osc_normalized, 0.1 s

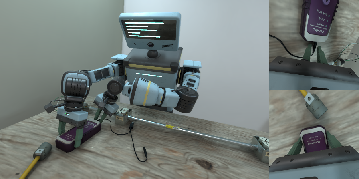R 673 -164 24, 20 -3 -98, -11 -99 0, 78. L 496 -150 30, 4 -43 -90, -11 -90 42, 20. Base. Camera 1044 216 379, -91 -31 -27, -34 94 7

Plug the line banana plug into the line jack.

[0.000, 0.000, 0.000, 0.000, 0.000, 0.000, -0.23, -0.002, 0.017, 0.036, 0.000, 0.000, 0.000, 0.64, 0.000, 0.000, 0.000]
